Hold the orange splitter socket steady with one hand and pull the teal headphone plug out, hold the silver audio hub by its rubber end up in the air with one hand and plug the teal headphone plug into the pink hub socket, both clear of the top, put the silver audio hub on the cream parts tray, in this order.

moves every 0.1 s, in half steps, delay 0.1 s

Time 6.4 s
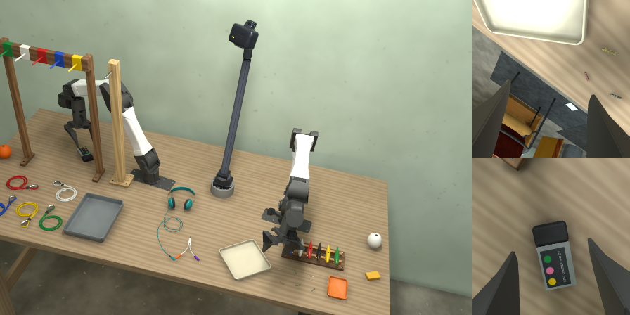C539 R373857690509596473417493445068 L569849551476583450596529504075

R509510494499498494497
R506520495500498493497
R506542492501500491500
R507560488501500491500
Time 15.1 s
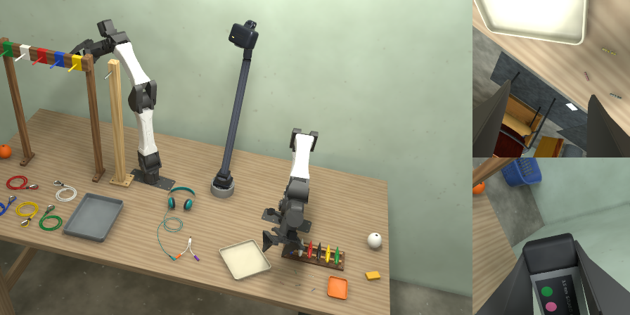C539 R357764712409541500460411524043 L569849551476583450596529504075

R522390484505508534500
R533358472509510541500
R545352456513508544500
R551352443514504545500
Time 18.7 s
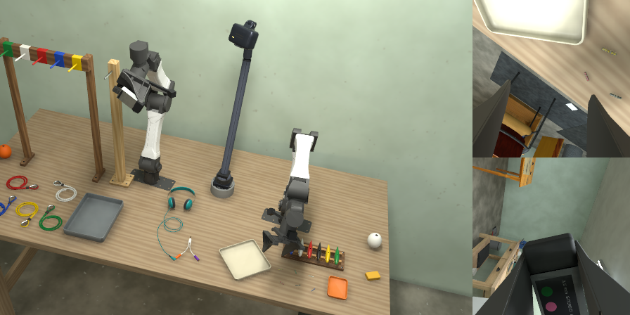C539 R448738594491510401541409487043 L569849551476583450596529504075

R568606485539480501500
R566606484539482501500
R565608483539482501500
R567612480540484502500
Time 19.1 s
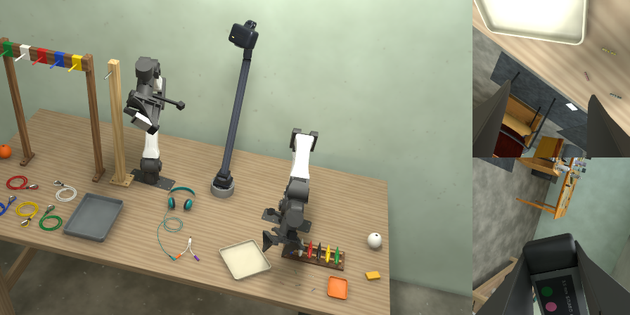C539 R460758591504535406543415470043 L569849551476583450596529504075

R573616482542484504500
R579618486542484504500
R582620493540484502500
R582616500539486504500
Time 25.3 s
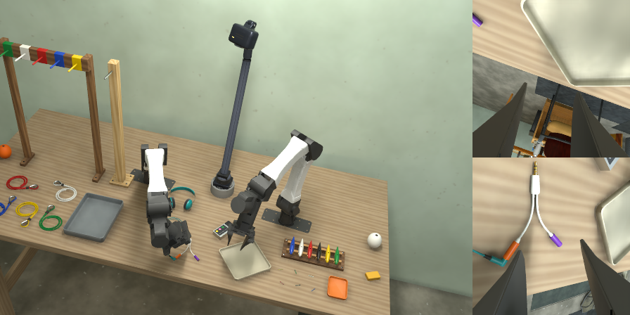C539 R487856564553584508580447527054 L526853560467580450592517466046

R444502459475470489500 L377510529485532497500
R458502459479476492500 L374504529484532498500
R468504462482480494500 L372504523483532500500
R472504464482482494500 L372508516484532501500
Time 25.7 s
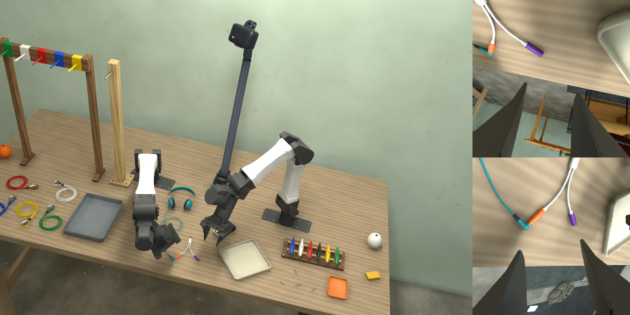C539 R478856557556583504572450548054 L504855566458576451584512446046

R475506469484484495500 L391522500487526501500
R477506473484484495500 L420534484
R481506476484484495500 L451534479497506500500
R479506475484484495500 L471520489
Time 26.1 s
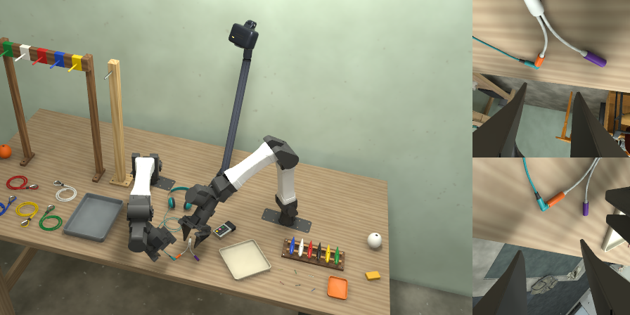C539 R474856551557582500565456561054 L489860565452574452577509437046

R477512478485484497500
R471522479485484497500
R479532495494486498500
R500546520507492498500
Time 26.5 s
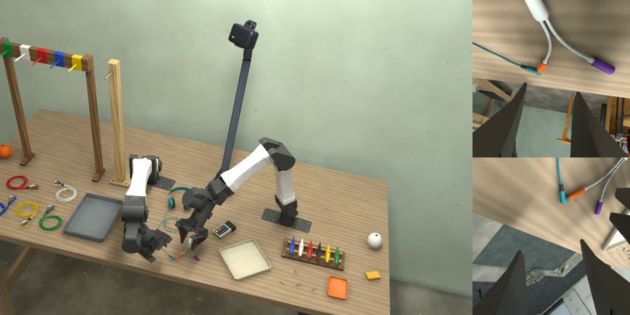C539 R469858548557582497559462572054 L489861565452574452577509437046

R514548535516496499500
R508532526
hold
hold
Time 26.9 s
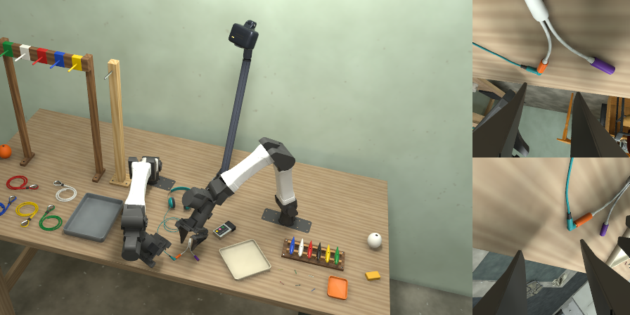C539 R470865552557582504558456569054 L489861565452574452577509437046

hold
L485526494497514500475
L477548491496524502500
L469546485495522504500
L470532480
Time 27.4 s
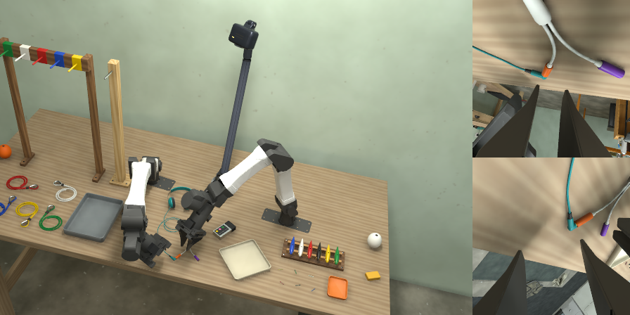C539 R470865552557582504558456569054 L485865564447572455571509430021

L483538485502504497500
L499550492506502492500
L505540496
hold
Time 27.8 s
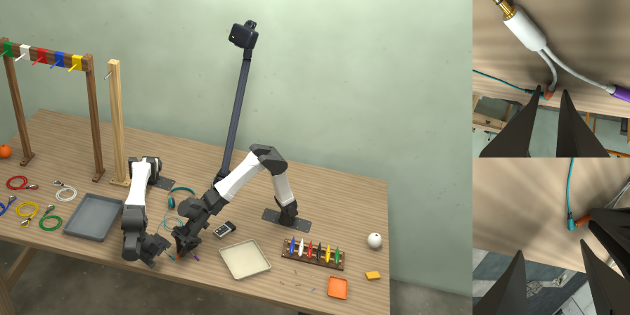C539 R470865552557582504558456569054 L483870562447573457569508428021

hold
L501530496502500494479
L501532496
L500532497502502497500
hold
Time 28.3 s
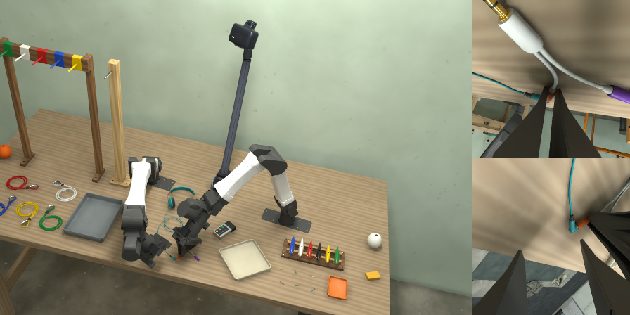C539 R470865552557582504558456569054 L483871562447573456570508429008

hold
hold
hold
hold
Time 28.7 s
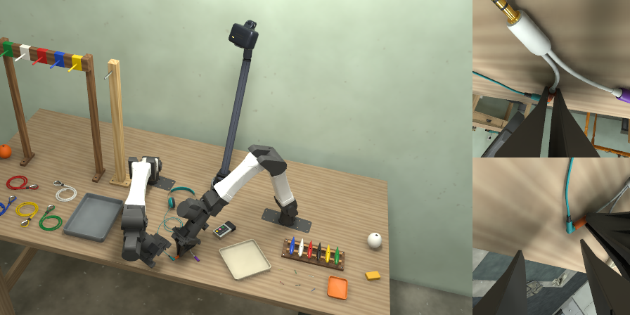C539 R470865552557582504558456569054 L482871562446572456569509428007

hold
R517496507500500497462 L499492502500500500500
R527502517 L493456500498500506500
R533502522498502496500 L492448497
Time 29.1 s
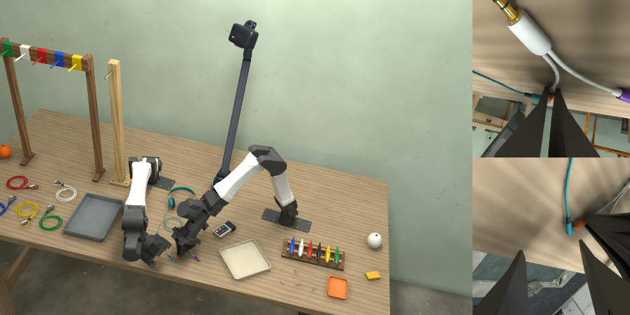C539 R472867554557582505558455568029 L482870562446572456569508428008

R536494522 L491446496497500508500
R535492520
R531494518496502495500
R523494512496502495500
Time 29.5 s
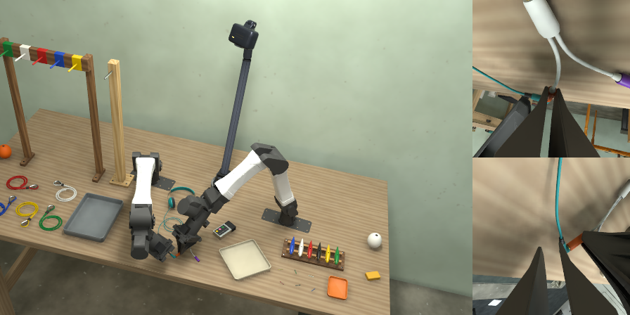C539 R477868558558581504558455568016 L482867562446572456569508428008

hold
hold
R508488503
hold
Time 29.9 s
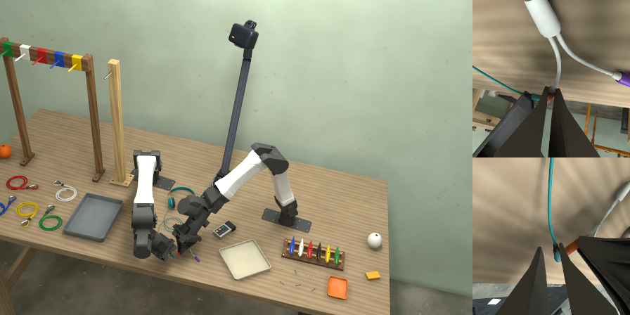C539 R478869558558581503558455568016 L482867562446572456569508428008

hold
hold
hold
hold
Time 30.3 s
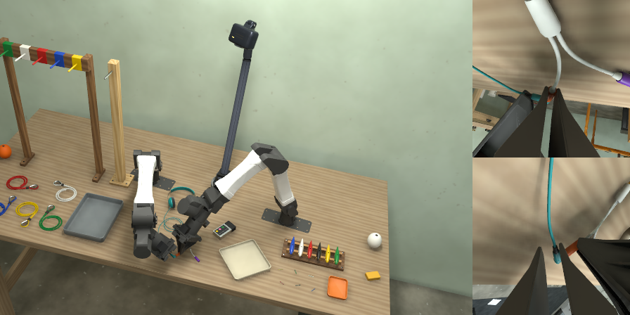C539 R478869558558581504558455568016 L482867562446572456569508428008

R512494501497502500500
R516502502497504500500
R518506503
R514504501497502500500
R511498498
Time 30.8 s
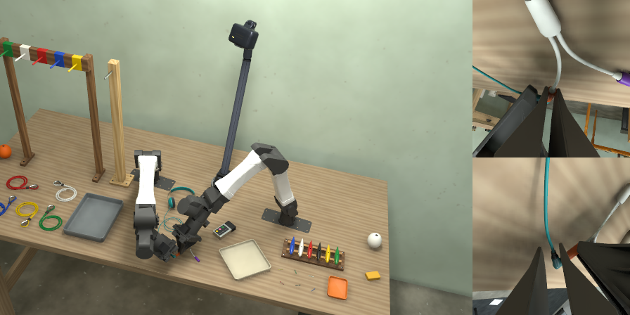C539 R479871559558581503559455567016 L482867562446572456569508428008

hold
R503492500
hold
R504492501
R512486504
R520482507
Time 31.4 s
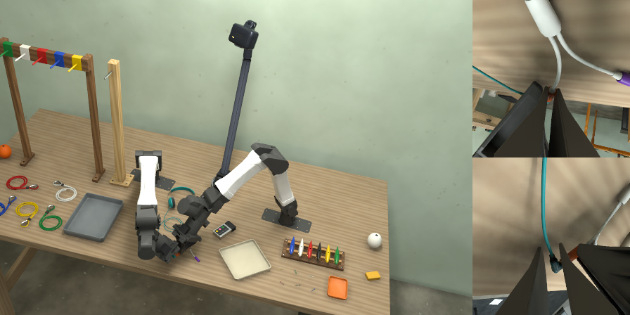C539 R481872559558581502559456567016 L482867562446572456569508428008

R518480506
hold
hold
R512482504497500498483
